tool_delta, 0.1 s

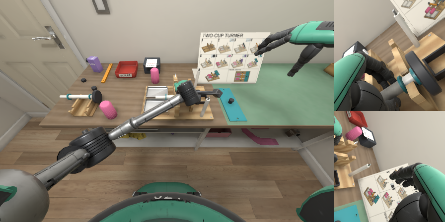R 348 182 347, 6 91 41, -69 -26 67, 96, tips 15 -12 123, 21 106 124, 4 106 125, -13 107 122, -28 104 102. L 92 399 407, 3 97 25, -3 25 -97, 18, tips 15 -30 124, 24 -63 125, 6 -63 125, -10 -43 56, -22 -42 51. Base. Head 0 46. Camera 495, 0 78 62, 100 0 0

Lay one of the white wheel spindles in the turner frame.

R500500500t500500500r500500500 L500500500500500500505t500503500i500497500m500497500r500500500l500500500 B500500500
